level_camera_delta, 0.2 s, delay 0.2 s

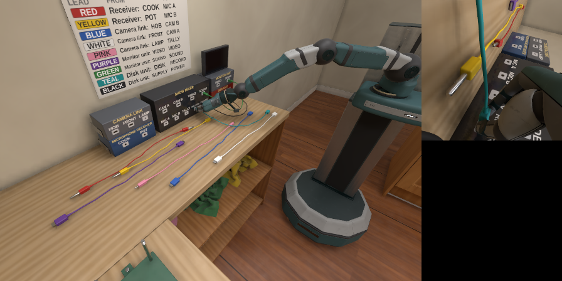R -60 499 901, -62 51 60, -71 -3 -71, 3, tips 16 35 125, 15 61 125, 7 45 64. Base. Camera 540, 0 62 79, 100 0 0

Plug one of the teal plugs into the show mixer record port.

R495499506500501500497t503531485i506469485m500500500 B500500500
